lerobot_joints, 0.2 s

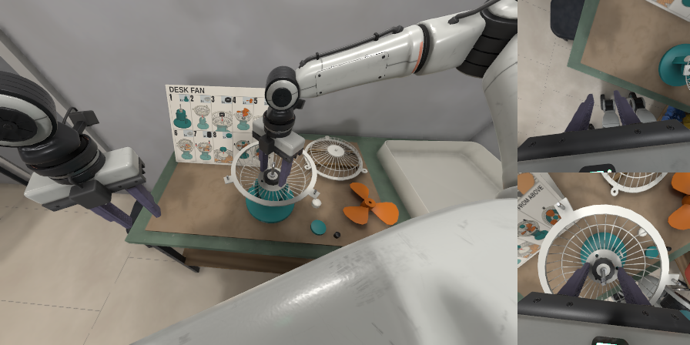R joints 111 41 -119 110 101 -71 132, 428 -184 166, 0 0 -100, -93 -36 0, 68. L joints 111 42 -106 118 103 -81 -103, 387 156 221, 0 0 -100, 7 -100 0, 49. Torso joints 376. Base. Head -21 51. Camera 141 -27 579, 58 -22 -78, -36 -93 0
{"right_j1.pos": 111.0, "right_j2.pos": 40.8, "right_j3.pos": -119.0, "right_j4.pos": 109.9, "right_j5.pos": 100.7, "right_j6.pos": -70.9, "right_j7.pos": 131.9, "right_grip.pos": 53, "left_j1.pos": 110.8, "left_j2.pos": 41.9, "left_j3.pos": -106.4, "left_j4.pos": 117.8, "left_j5.pos": 102.6, "left_j6.pos": -81.0, "left_j7.pos": -103.2, "left_grip.pos": 38, "t1.pos": 376.0, "forward.pos": 0.0, "left.pos": 0.0, "turn_left.pos": 0.0, "pan.pos": -21.0, "tilt.pos": 51.3}

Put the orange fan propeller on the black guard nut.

{"right_j1.pos": 112.4, "right_j2.pos": 41.2, "right_j3.pos": -117.9, "right_j4.pos": 110.0, "right_j5.pos": 102.2, "right_j6.pos": -72.6, "right_j7.pos": 131.4, "right_grip.pos": 38, "left_j1.pos": 110.8, "left_j2.pos": 41.9, "left_j3.pos": -106.4, "left_j4.pos": 117.8, "left_j5.pos": 102.6, "left_j6.pos": -81.0, "left_j7.pos": -103.1, "left_grip.pos": 38, "t1.pos": 376.0, "forward.pos": 0.1, "left.pos": -0.1, "turn_left.pos": 0.0, "pan.pos": -21.0, "tilt.pos": 51.3}
